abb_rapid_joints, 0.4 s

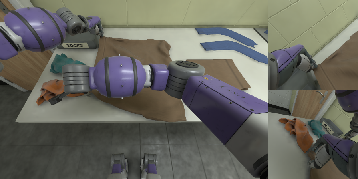R joints 90 -4 -87 97 28 -81 64, 403 221 836, 0 1 -100, 82 58 1, 39, tips 15 20 124, 21 74 125, 4 74 125, -12 75 122. L joints 108 39 -92 69 53 -25 38, 741 190 892, 33 -9 -94, -91 24 -35, 0, tips 12 -48 122, 21 -43 123, 2 -51 127, -13 -47 122. Torso joints 392. Base. Head 0 60. Camera 166 0 1254, 50 0 -87, 0 -100 0
T_ROB_R: MoveAbsJ [90.4,-4.4,-87.4,97.2,28.5,-80.8,64.3], vmax, fine, tool0;
T_ROB_R: g_MoveTo 39.3;
T_ROB_R: Set_thumb [15.2,19.7,124.1];
T_ROB_R: Set_index [20.9,74.1,125.0];
T_ROB_R: Set_middle [4.0,73.9,125.1];
T_ROB_R: Set_ring [-12.5,74.6,121.6];
T_ROB_L: MoveAbsJ [107.7,39.1,-91.9,69.1,52.9,-25.4,38.2], vmax, fine, tool0;
T_ROB_L: g_MoveTo 0.0;
T_ROB_L: Set_thumb [11.6,-47.8,121.8];
T_ROB_L: Set_index [20.9,-43.5,123.2];
T_ROB_L: Set_middle [2.0,-51.4,127.2];
T_ROB_L: Set_ring [-12.5,-47.1,121.9];
Set_torso [391.5];
Set_base [0.0,0.0,0.0];
Set_head [0.1,60.0];

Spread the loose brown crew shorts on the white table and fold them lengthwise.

T_ROB_R: MoveAbsJ [96.7,-4.1,-84.1,101.6,35.1,-85.7,65.2], vmax, fine, tool0;
T_ROB_R: g_MoveTo 46.7;
T_ROB_R: Set_thumb [15.2,15.9,124.1];
T_ROB_R: Set_index [20.6,78.0,124.9];
T_ROB_R: Set_middle [3.9,77.5,125.2];
T_ROB_R: Set_ring [-12.5,78.1,121.4];
T_ROB_L: MoveAbsJ [107.7,39.1,-91.8,69.2,52.8,-25.4,38.2], vmax, fine, tool0;
T_ROB_L: Set_thumb [20.4,-79.9,101.9];
T_ROB_L: Set_index [18.2,-25.8,112.6];
T_ROB_L: Set_middle [5.7,-35.3,117.7];
T_ROB_L: Set_ring [-12.5,-47.8,121.9];
